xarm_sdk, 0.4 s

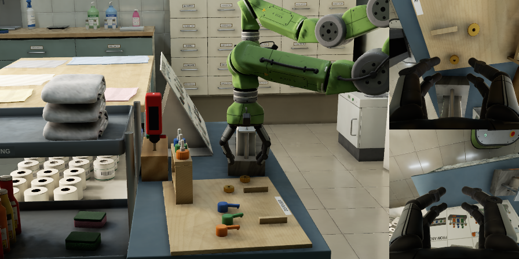R 432 -435 171, 0 0 -100, 0 100 0, 30, tips 18 -23 147, 18 23 147, -18 23 147, -18 -23 147. L 441 73 74, -1 -1 -100, 100 2 -1, 53, tips 18 35 146, 18 -35 147, -18 -34 146, -18 35 146. Base. Camera 433 1471 519, 9 -96 -26, -100 -9 -1
right.set_servo_cartesian([432.0, -435.2, 170.8, 180.0, 0.0, -180.0])
right.set_gripper_position(200)
right.move_thumb(18.4, -22.8, 146.5)
right.move_index(18.4, 22.9, 146.7)
right.move_middle(-18.4, 22.9, 146.7)
right.move_ring(-18.4, -22.9, 146.7)
left.set_servo_cartesian([441.4, 73.5, 73.9, -179.5, 0.3, 91.0])
left.set_gripper_position(359)
left.move_thumb(18.4, 34.6, 146.2)
left.move_index(18.4, -34.7, 146.6)
left.move_middle(-18.4, -34.4, 146.4)
left.move_ring(-18.4, 34.9, 146.1)
base.move(0.0, 0.0, 0.0)

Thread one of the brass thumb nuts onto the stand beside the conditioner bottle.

right.set_servo_cartesian([431.6, -435.3, 170.8, 180.0, 0.0, -180.0])
right.set_gripper_position(204)
right.move_thumb(18.4, -23.4, 147.1)
right.move_index(18.4, 23.4, 146.8)
right.move_middle(-18.4, 23.4, 146.8)
right.move_ring(-18.4, -23.4, 146.8)
left.set_servo_cartesian([441.0, 73.7, 68.8, -179.9, 0.1, 91.1])
left.set_gripper_position(360)
left.move_thumb(18.4, 34.9, 146.2)
left.move_index(18.4, -34.9, 146.6)
left.move_middle(-18.4, -34.7, 146.4)
left.move_ring(-18.4, 35.2, 146.2)
base.move(0.0, 0.1, 0.0)
